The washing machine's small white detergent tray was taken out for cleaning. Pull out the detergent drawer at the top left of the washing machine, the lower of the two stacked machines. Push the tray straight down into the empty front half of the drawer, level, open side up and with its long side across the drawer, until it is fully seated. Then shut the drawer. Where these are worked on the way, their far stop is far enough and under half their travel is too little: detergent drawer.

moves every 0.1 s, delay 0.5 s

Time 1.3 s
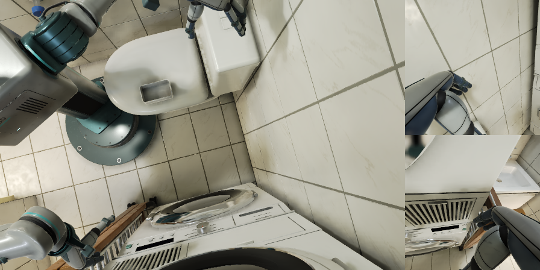C586 R437682197540590517467531411093t515490622i521603619m504605623r487605619l472601598e341624196 L506656317515592464401516500093t515510622i521397619m504395623r487394619l472398598e451687379

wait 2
Li501500500r500508502l500502501
Li502500500m501500500r500536501l501519507
Lm502500500r501558485l504543503
Li502500500r503562465l508561482
Lr504540461l509550468
Lr503518471l507528470
Lr501503489l503507486
Lr500501495l502502494
L500500499r500501497l501501497
L501500496499501501500
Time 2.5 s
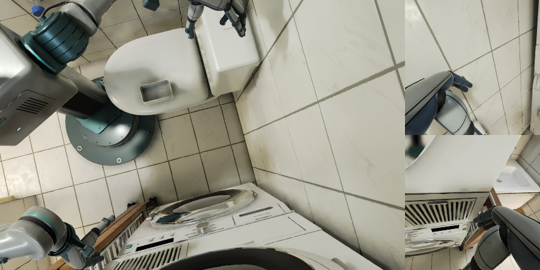C586 R437682197540590517467531411093t515490622i521603619m504605623r487605619l472601598e341624196 L506656317515592464401515500093t515510622i524397619m506395623r490464593l479459589e451687379

L501501490497501502500r500501498
L502503482495502504500
L503504475493503506500e504492499
L503504469491503508500e504490500
L503505463489503510500e506488498
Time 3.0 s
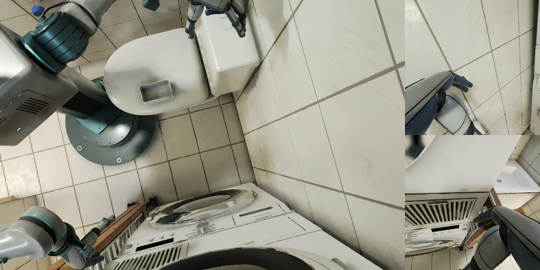C586 R437682197540590516467531411093t515490622i521603619m504605623r487605619l472601598e341624196 L506656317514592463401515500093t515510622i524397619m506395623r491468580l481468572e451687379

L503507458488503512500e508488496
L503508453486503513500e509489495
L504510449484502515500e511486492
L504512446483501517500e512487491
L504514443482500519500e513487489
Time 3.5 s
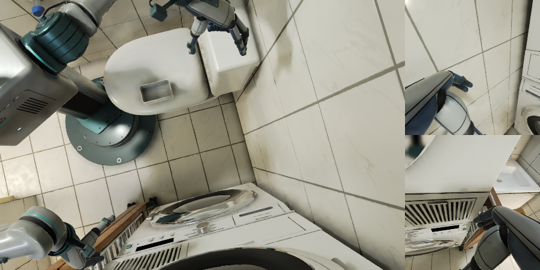C586 R437681197540590516467531411093t515490622i521603619m504605623r487605619l472601598e341625196 L507658301500587450400502504093t515510622i524397619m506395623r491469579l481468571e454682378

L505516442482498521500e515488486
L507519442482497523500e515489485
L508523444481495523500
L510527446481493524500
L512531450482491525500
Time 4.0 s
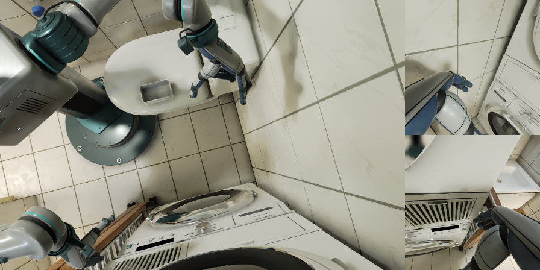C586 R437682197540590516467531411093t515490622i521603619m504605623r487605619l472601598e341625196 L508663273476565428404475510093t515510622i524397619m506395623r491469579l481468571e460675374

L514535454483489525500
L515539457484488524500
Re500501500 L515542463485487523500e514505478
L515547469486485523500e513509478
L515550475487485522500e511509478
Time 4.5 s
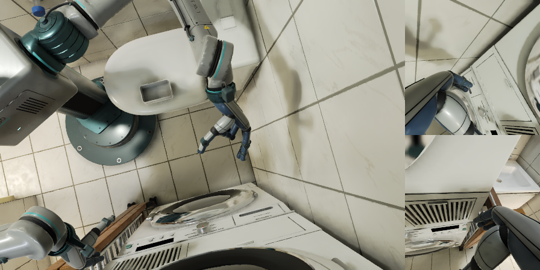C586 R437682197540590516467531411093t515490622i521603619m504605623r487605619l472601598e341624196 L512673245463528411419443515093t515510622i524397619m506395623r491469579l481468571e469670364

L514550480487485520500e509510478
L513552486488484519500e508512480
L511552492490484517500
L510550497491485515500
L508547500492486513500e504513484
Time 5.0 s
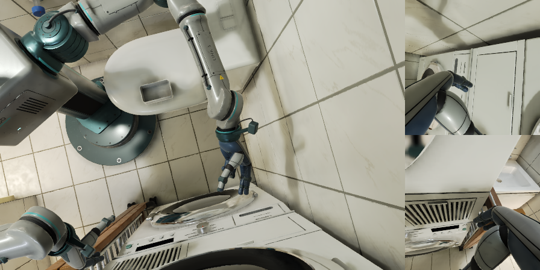C586 R437682197540590516467531411093t515490622i521603619m504605623r487605619l472601598e341625196 L520694224482489402446418519093t515510622i524397619m506395623r491469579l481468571e476672352

L505543503493488511500e503512485
L503538504493489510500e502511487
L501534506494490508500e501509490
L501528506496492506500
L500523505497493505500
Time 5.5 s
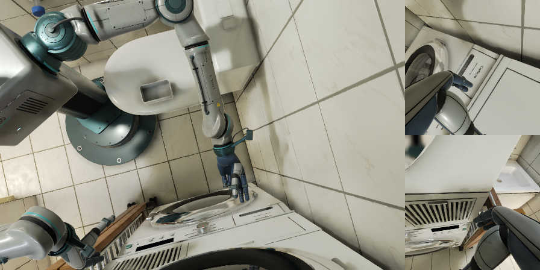C586 R437682197540590516467531411093t515490622i521603619m504605623r487605619l472601598e341625196 L527722219518468407469408526093t515510622i524397619m506395623r491469579l481468571e480680342

L500516504498495504500
L500510503499497502500
L499505501499499501500
L499501500
hold
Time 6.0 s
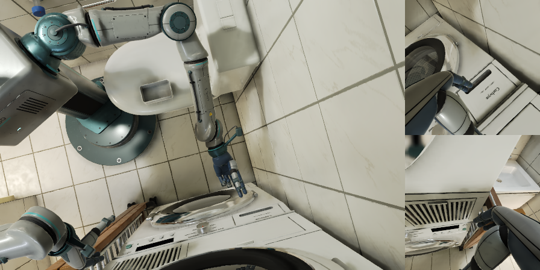C586 R437682197540590516467531411093t515490622i521603619m504605623r487605619l472601598e341625196 L528738221536463414477408530093t515510622i524397619m506395623r491469579l481468571e480685336

hold
L500501499500499500500
L500504496498496499500
L500507490496493499500
L500513483493488498500
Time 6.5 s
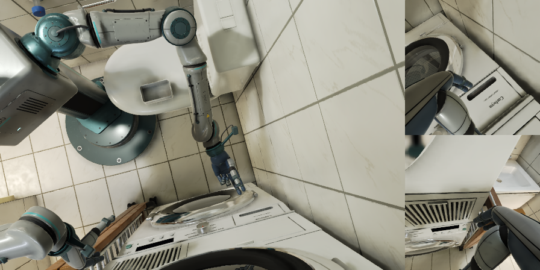C586 R437682197540590516467531411093t515490622i521603619m504605623r487605619l472601598e341625196 L528742223541462417478408532093t515510622i524397619m506395623r491469579l481468571e480686335

L500516478491484497500
L499515481492485498500
L499510487494489499500
L500505494497494500500
hold
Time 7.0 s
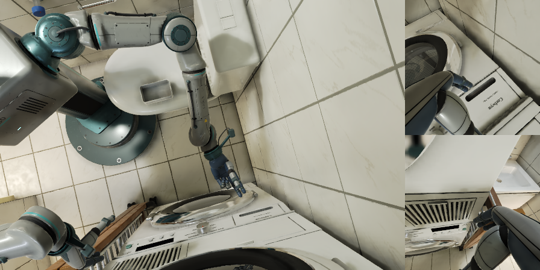C586 R437682197540590516467531411093t515490622i521603619m504605623r487605619l472601598e341625196 L529744219548456424473410535093t515510622i524397619m506395623r491469579l481468571e481690328

hold
hold
L500500498
L501501497
L501502495
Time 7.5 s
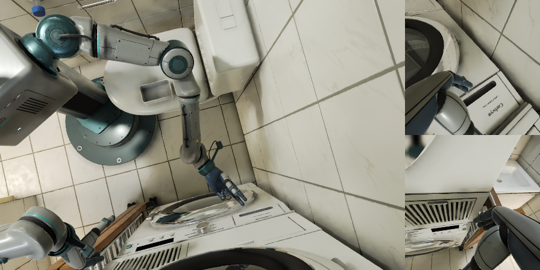C586 R437682197540590516467531411093t515490622i521603619m504605623r487605619l472601598e341624196 L529748213558449437465414537093t515510622i524397619m506395623r491469579l481468571e479697316

L501502495
L502502495
L502501495
L501500495
L501500495
L501500494
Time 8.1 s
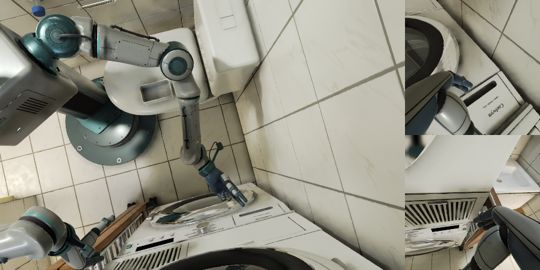C586 R437682197540590516467531411093t515490622i521603619m504605623r487605619l472601598e341625196 L529749211558449437465414537093t515510622i524397619m506395623r491469579l481468571e478698314

L501500494
L501500495
L500499501
Lm499497500
hold
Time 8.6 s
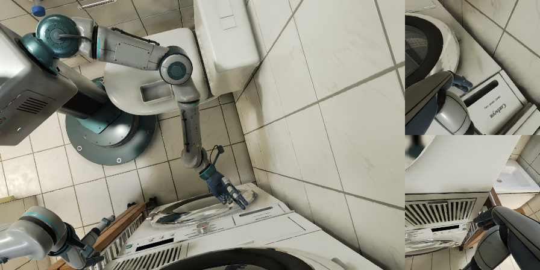C586 R437682197540590516467531411093t515490622i521603619m504605623r487605619l472601598e341625196 L530749209558449437465414537093t515510622i524397619m506395623r491469579l481468571e478698311

Lm500499500
hold
hold
L500497498
L501493496
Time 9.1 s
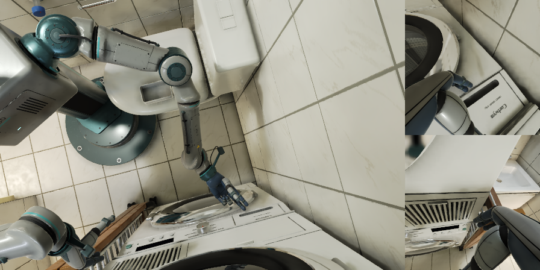C586 R437682197540590516467531411093t515490622i521603619m504605623r487605619l472601598e341625196 L530749208558449437465414537093t515510622i524397619m506395623r491469579l481468571e478698311

L501487496
L501482497m499501500
L501478498
L501474499m499506501
L501471499m499513503
L501470499m498522507
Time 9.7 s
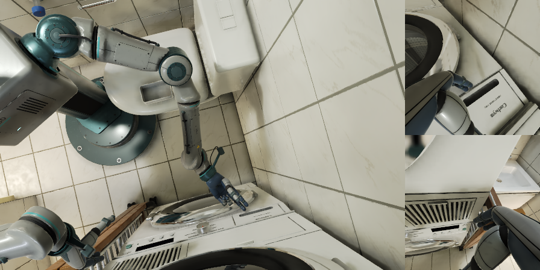C586 R437682197540590516467531411093t515490622i521603619m504605623r487605619l472601598e341625196 L530747208559450436465414537093t515510622i524397619m507394623r491469579l481468571e478697311

L500477499m499529510
Lm499538514
L499488499m499546516
Lm499552516
L499488500m499557515
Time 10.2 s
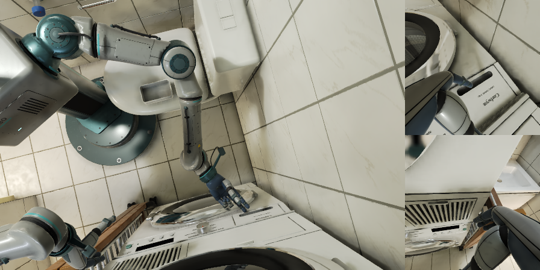C586 R438682197539590517467531411093t515490622i521603619m504605623r487605619l472601598e341625196 L530739208559452436467413535093t515510622i524397619m507369612r491469579l481468571e481691316

L499487501m499561515
L498486503
L497484505
L496484509m500562515
L495484514496500498500m500561516
L495485518m500563516
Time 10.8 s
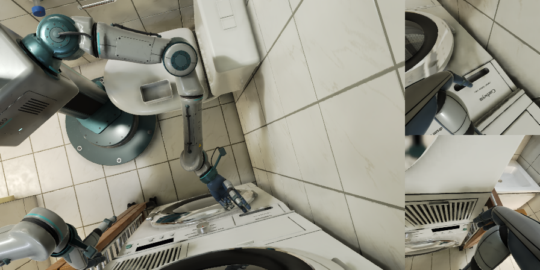C586 R438682197539590517467531411093t515490622i521603619m504605623r487605619l472601598e341625196 L531737208559452435467412535093t515510622i524397619m506364609r491469579l481468571e481690316

L494486522m499562517
L492488527m499565517
L491488531m499563519
L491488533m499565518
L491488533m500564519
